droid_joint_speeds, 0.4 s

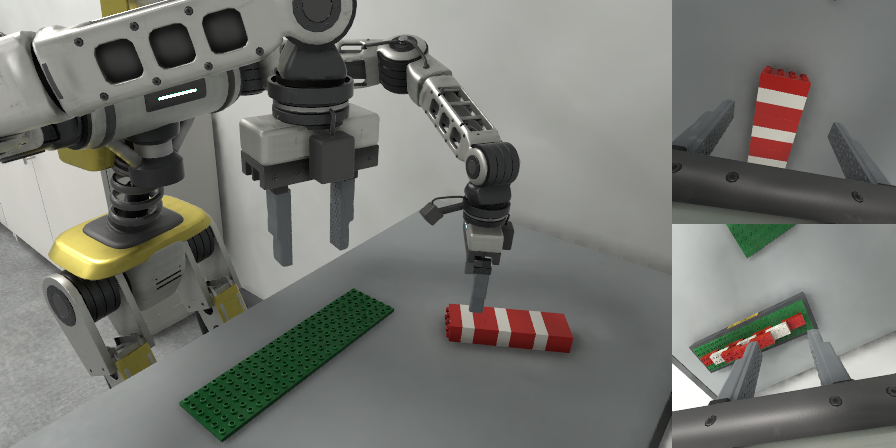R joints 109 34 -89 77 -77 105 -110, 504 -191 328, 0 0 -100, 42 91 0, 50. L joints 96 26 -117 68 105 -70 -117, 552 187 92, 0 0 -100, -42 91 0, 100. Torso joints 403. Base. Camera 759 -539 570, -49 74 -46, 83 55 1

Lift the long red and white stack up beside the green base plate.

[0.00, 0.00, 0.00, 0.00, 0.00, 0.00, 0.00, 0.55, -0.11, -0.05, 0.00, -0.08, -0.04, 0.07, 0.01, 0.20, 0.000, 0.000, 0.000, 0.000]
